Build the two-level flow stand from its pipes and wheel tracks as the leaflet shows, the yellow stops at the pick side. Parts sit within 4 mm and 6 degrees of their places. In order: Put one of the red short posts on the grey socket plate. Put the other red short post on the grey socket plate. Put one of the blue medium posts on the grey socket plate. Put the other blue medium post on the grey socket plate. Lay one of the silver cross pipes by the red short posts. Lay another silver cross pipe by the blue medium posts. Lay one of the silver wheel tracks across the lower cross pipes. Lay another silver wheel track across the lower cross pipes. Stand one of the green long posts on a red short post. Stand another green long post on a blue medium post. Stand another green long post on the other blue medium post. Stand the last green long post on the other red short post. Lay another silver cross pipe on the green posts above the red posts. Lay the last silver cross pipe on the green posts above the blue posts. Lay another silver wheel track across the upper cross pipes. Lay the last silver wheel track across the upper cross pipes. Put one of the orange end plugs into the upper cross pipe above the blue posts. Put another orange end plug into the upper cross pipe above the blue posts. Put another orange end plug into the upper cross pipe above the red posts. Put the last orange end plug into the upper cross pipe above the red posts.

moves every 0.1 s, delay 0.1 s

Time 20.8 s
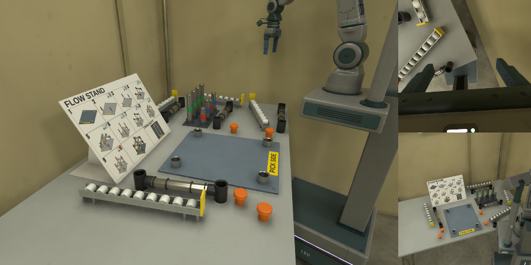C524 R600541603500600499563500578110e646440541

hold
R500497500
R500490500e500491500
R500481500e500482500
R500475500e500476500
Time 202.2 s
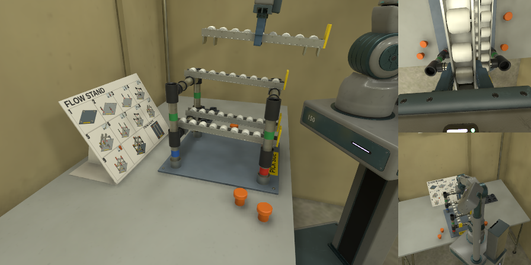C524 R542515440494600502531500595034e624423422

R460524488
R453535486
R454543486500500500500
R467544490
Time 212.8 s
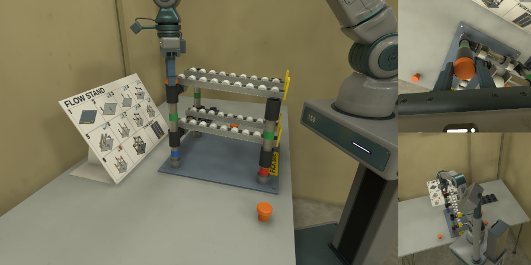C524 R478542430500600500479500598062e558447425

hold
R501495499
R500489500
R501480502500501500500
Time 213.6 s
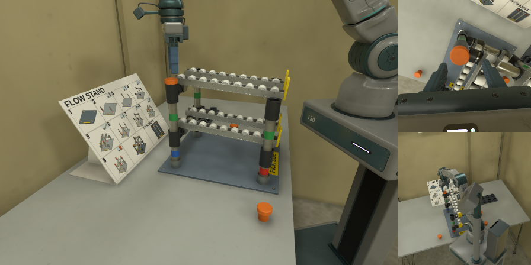C524 R483530435500600500486500599061e565441427

R542493551500516500500
R545499554500517499500
R546503554500517499500
R545505555500517500500
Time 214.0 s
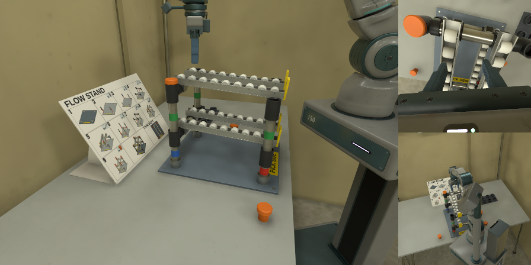C524 R500528456500600500508500600061e577434432

R545507555500517500500
R545509554500517500500
R545513554500516500500
R543520552501516500500
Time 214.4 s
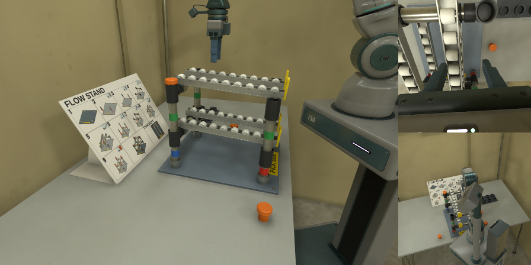C524 R519532478499600499531501595061e585432437

R541529549501515499500
R536540543500513499500
R530550537500511500500e487513529
R524558529500509500500
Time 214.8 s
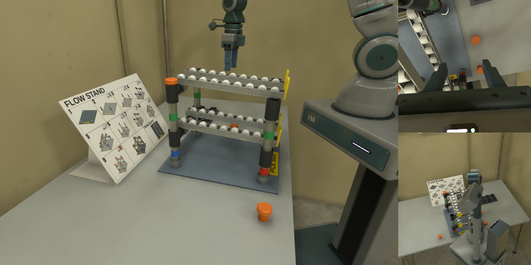C524 R533547495500600500548500588061e582435445

R517564521501507500500
R510568512501504500500
R505570506
R502567503
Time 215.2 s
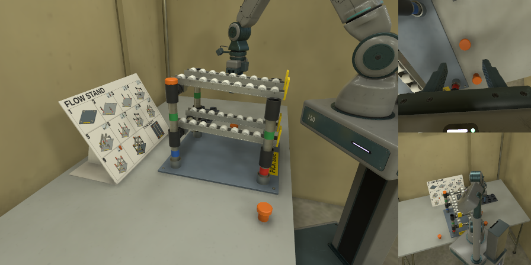C524 R539574501500600500554500584061e572445458

R500561501
R499547500
R500532500
R500517500
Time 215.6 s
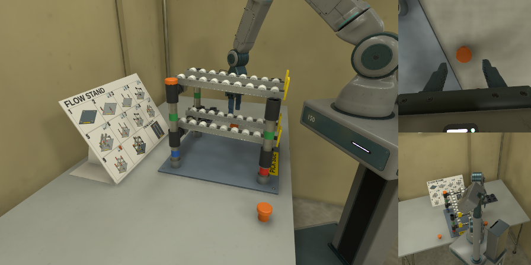C524 R539594502500600500554500584061e564457467

R500507500
hold
hold
hold
R501507499
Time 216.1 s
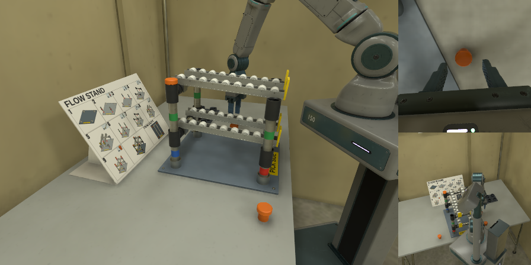C524 R539595502500600500554500584061e564459468

R501515497499500500500
R502526497
R501532499
R501530499
